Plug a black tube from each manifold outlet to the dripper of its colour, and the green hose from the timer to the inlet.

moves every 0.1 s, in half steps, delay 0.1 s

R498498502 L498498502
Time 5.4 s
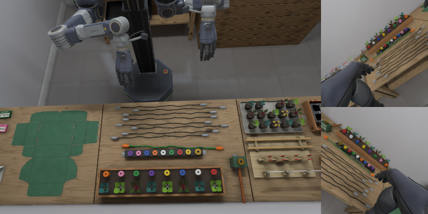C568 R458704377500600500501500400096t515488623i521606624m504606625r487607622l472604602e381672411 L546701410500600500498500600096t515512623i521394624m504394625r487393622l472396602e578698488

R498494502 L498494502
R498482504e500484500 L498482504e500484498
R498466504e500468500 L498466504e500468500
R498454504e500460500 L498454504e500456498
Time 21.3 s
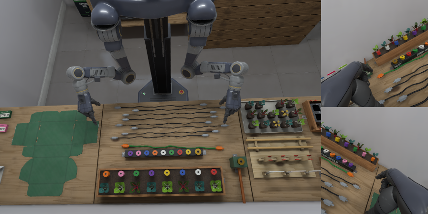C568 R407739340521596483502483402072t515488623i515605624m506544575r490540566l479539559e441745404 L575742340479594475499526597072t515512623i515395624m506456575r490460566l479461560e536746410

hold
hold
hold
hold
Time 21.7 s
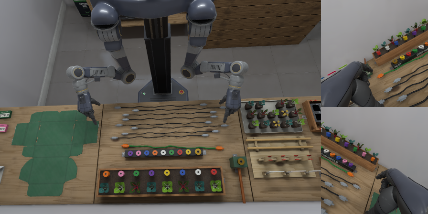C568 R407739340521596483502482402072t515488623i515605624m506544575r490540566l479539559e441745404 L575742340479594474499526597072t515512623i515395624m506456575r490460566l479461560e536746410

hold
E496509
E487530
E478551
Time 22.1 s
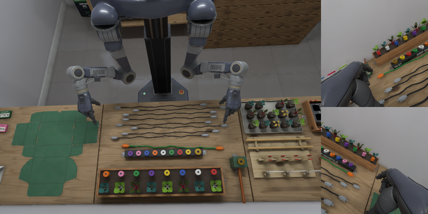C568 R407739340521596483502482402072t515488623i515605624m506544575r490540566l479539559e441745404 L575742340479594474499526597072t515512623i515395624m506456575r490460566l479461560e536746410

E476557
E482541
hold
hold
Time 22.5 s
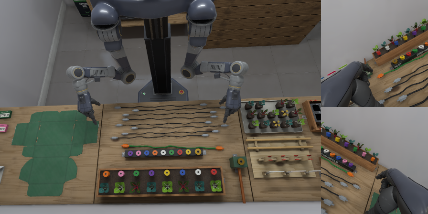C568 R407739340521596483502482402072t515488623i515605624m506544575r490540566l479539559e441745404 L575742340479594474499526597072t515512623i515395624m506456575r490460566l479461560e536746410

hold
hold
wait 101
R506504508502500508500t500506502i500488502 L494504508502500492500t500494502i500512502
R512510514504502516500t500512501i500483498 L488508516504498482500t500488501i500518498
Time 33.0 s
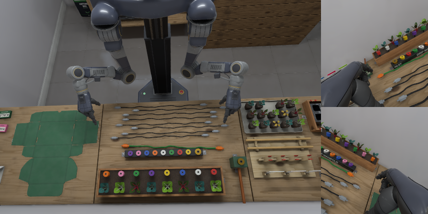C568 R407739340520596483502483402072t515488623i515605624m506544575r490540566l479539559e441746405 L575742340480595475499526597071t515512623i515395624m506456575r490460566l479461560e536747412

R516516522506502524500i500484496 L484514524508498476500i500516496
R518518528506502530500t500511499i500488487 L482516530510496470500t500490499i500512487
R520522528506502532500t500509495i501488485 L480518530510496468500t500491495i501511485
R522524528506502534500t500511488i501489488 L478520530510496466500t500489489i501510488
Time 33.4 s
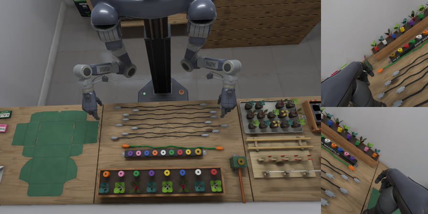C568 R410743345501599488503488401046t515502624i515583616m506544575r490540566l479539559e439747425 L571745345500598481501519598046t515498624i515417616m506456575r490460566l479461560e539747431

R522524526508502534500t500512484i501490495 L476520530510496466500t500488484i501510495
R522522526508502534500t500510487i501491499 L476520530510498466500t500490487i501509499
R522524528508502534500t501511493i501495500 L478522530510498464500t501489492i501505500
R522526528506502534500t501509498i500496500 L478522532510496464500t501490497i500504500
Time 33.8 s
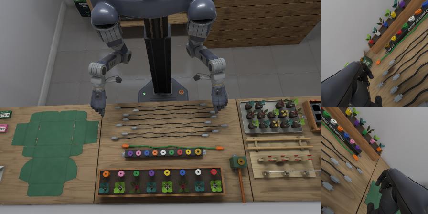C568 R414748351475597493504494400025t516517608i517570608m506544575r490540566l479539559e429743445 L567750352525596489503510599025t516484608i517430608m506456575r490460566l479461560e548742450

R520524528506502534500t501504499i500498500 L478520532510496466500t501495499i500503500
R520524528508502534500 L478520530510496466500
R520526528508504534500t500500499 L480522530510496464500
R520526526508504536500t500503500 L480524528510498464500t500497500
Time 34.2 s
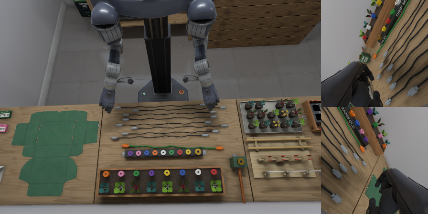C568 R417753357454589498504500400018t517523607i517568608m506544575r490540566l479539559e422739452 L563754358546589496502503600017t517477606i517433608m506456575r490460566l479461560e555738456

R518526524508502534500t500504500 L482520528510498466500
R516522522506502530500t500501500i500497499m500500499 L484518526510496470500t500497500
R512518520506502524500t500505498i501493497m500500497r500500498l500501498 L486516522508496476500t500499499i500503499m500500499r500500499l500500499
R510514516504502518500t500501499i500498499m501500500r500500499l500501500 L488512516504498480500t500499500i500500499r499500500l500500499
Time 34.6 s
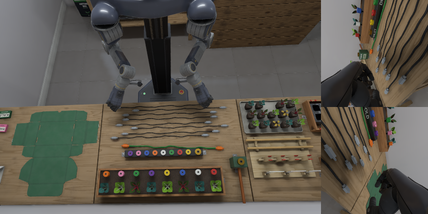C568 R420758362433574503501505400015t517526606i517567608m506544574r490540566l479539559e416738451 L559758364567574504499495600014t517474606i517433608m506456575r490460566l479461560e560737455

R506506508502500510500t501506498i501496498m500500499r500500498l500500499 Li500499500l500499500
Rt500499501i499503501m500500502r500500501l500500501 L498500502m500500501l500500501
R500500502t500499501 L500500502502500500500
Lr501500500
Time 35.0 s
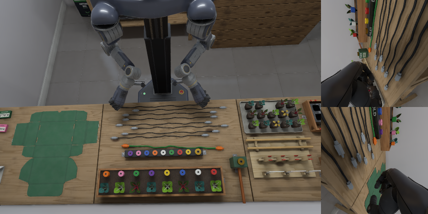C568 R422760364427568504500507400009t517530605i518563606m506544573r490540565l478539559e415738450 L558760366573568506498494600013t517473606i517433608m506456574r490460566l478461560e561738453

hold
R500502500 L502502502
R500520502 L500520502500498500500
R500542502 L500540504
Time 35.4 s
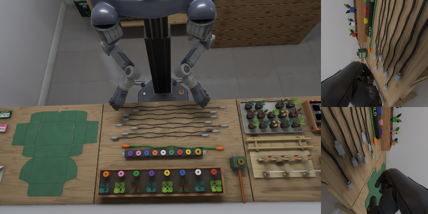C568 R422760364427568505500507400013t517528606i517566607m506544574r490540566l478539559e415738450 L558760366573568507498493600013t517473606i517433608m506456575r490460566l478461560e561738453

R502558502500498500500 L500558504
R502566502e488494504 L498568504498498500500e512494504
R502560502 L498560504
R500548500 L500546502
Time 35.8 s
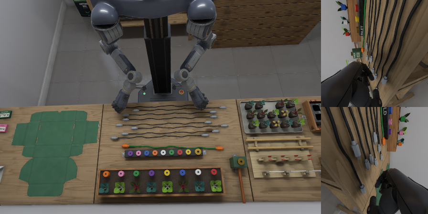C568 R422773365427568504501507400013t517528606i517566607m506544574r490540566l478539559e413737451 L558774367573568508496493600013t517473606i517433608m506456575r491460566l479461560e562737454

R500534500 L500526508500496500500
R500522502 L498510516500492500500
R500514502 L496500520500490500500
R500510502 L498500520500490500500
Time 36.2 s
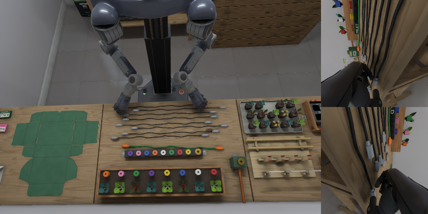C568 R422781364427568504501507400013t517528606i517566607m506544574r490540566l478539559e413737451 L557779369573568511491493599013t517473606i517433608m506456575r491460566l479461560e562737454

R500504500 L498506512500492500500
L500512504
L500512500
L500510500i500501500
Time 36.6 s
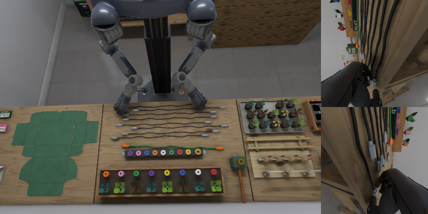C568 R422781364427568504501507400013t517528606i517566607m506544574r490540566l478539559e413737451 L557780371572568514488493599013t517473606i517433608m506456575r491460566l479461560e562737454

L500506502
R500500502
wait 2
Rt501504500i501496500 Lt501496500i501504500
Lt501495500i501505500
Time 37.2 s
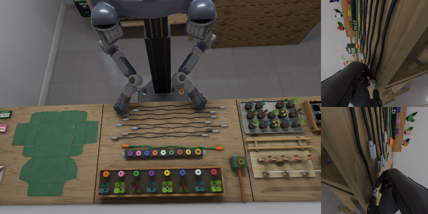C568 R422781364427568504501507400012t517528606i517566607m506544574r490540566l478539559e413737451 L557781371572568514487494599013t517473606i517433608m506456575r491460566l479461560e562737454

Rt501504500i501496500
Ri500496500 Li500505500
Rt500502500i500496500 Lt500499500i500505500
Rt500502500i500496500 Lt500499500
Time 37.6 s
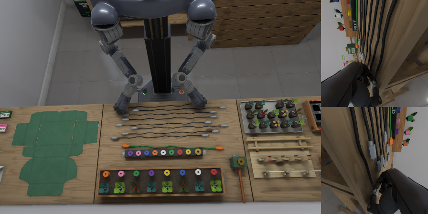C568 R422781364427568504501507400006t518532606i518561607m506544574r490540566l478539559e413737451 L557781371572568513488494599006t518468607i518437608m506456575r491460566l479461560e562737454

Rt500499500i499500500 Lt500498500i501504500
Rt500506496i501493496m500500498r500500499l501500499 Lt500497500i500500501
Rt502515492i503486491m500500497r500500497l501500497 Lt501493496i502509496m500500498r500500499l500500498
Rt502521488i504481487m500500497 Lt502483490i503517490m500500497r500500497l501500497
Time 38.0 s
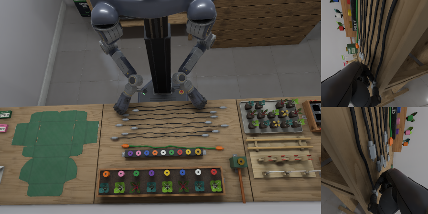C568 R422781364427568504501507400004t518533606i518560607m506544573r490540565l479539559e413737451 L557781371572568513487494599004t518466607i518439608m506456575r491460566l479461560e562737454

Rt502516491i503484491m500500497r500500497 Lt503478485i505523484m500500497
Rt501513493i502488494m500500497r500500497l501500498 Li504520486m500500497r500500497l501499497
Rt501509495i501491496m500500497l501501498 Lt503479486i503521486m500500497r500500497
Rt501511494i501490495m500500497r500500497l500500498 Lt503480487i504520488m500500497l500500498
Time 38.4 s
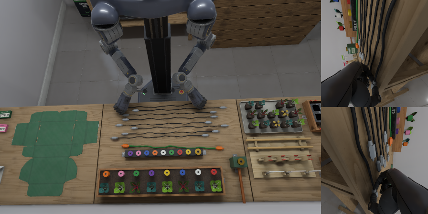C568 R422781364427568504501507400002t518534606i520558607m506544569r490540561l479540555e413737451 L557781371572568513488494599002t518465606i518440607m506456570r491460562l479460556e562737454

Rt501512494i501489494m500500497r500500497l500500498 Lt502481488i504519489m500500497r499500497l500500498
Rt500508496i500493497m500500497l500500498 Lt502482489i503518490m500500497l500500498
Ri501492497m500500497r500501497l500501498 Lt502484490i503516491m500500497r500500497l500499498
Rt501506497i501494498m500500497l500501498 Lt502485490i503515491m500500497r500499497l500499498
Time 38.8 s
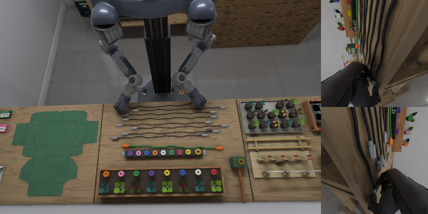C568 R422781364427568504501507400003t518534606i518559608m506544565r490540558l479540553e413737451 L557781371572568513487494599001t518465607i519441608m506456566r490460559l479460554e562737454

R500498500t501506497m500501498 L500502502t502487492i502514492m500500497l500499498
R502486500500500496500i501494497r500501499l500501499 L500492502500500504500i502513492m500499498
R502474500500500490500t500505497i500495497m500501499r499502499 L498478502500500510500t501488492i502513493m500499498r500499499l500499499
R504466502500500484500 L496468500498500516500t500492495i500509496l500499499
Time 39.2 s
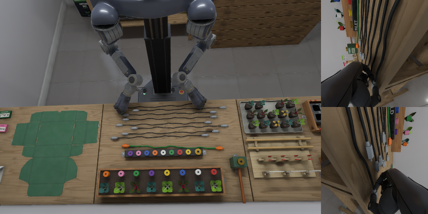C568 R422779364429570504501507400003t518534606i519558608m506545563r490541556l478541551e413737452 L557779371570570514488493599002t518465607i520441608m506456563r490459557l478459552e562737454

R504466502500502478500t500504498i500496498 L494466500498498522500t500496497i499505497m500499499r500499499
R506468500500502474500i501496498r500501500 L494466500498498528500i501504498r500499499
R506468500500502470500 L494468500496498530500r499498499
R506470500500502470500 L494472500496498530500
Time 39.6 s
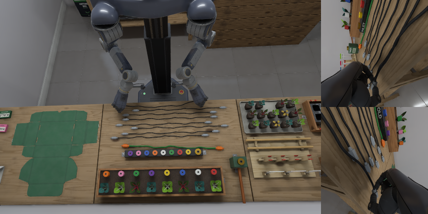C568 R424772364445583505501507400003t518534606i518559608m506545563r490543556l478542551e414735455 L555772371554583512488493599003t518466606i518441607m506455562r490458556l478458551e562735459

R506474500500502472500 L494474500496498528500
R506478500500502476500 L496478500498498524500
R504484500500502480500 L496484500498498520500
R502492500 L498492500
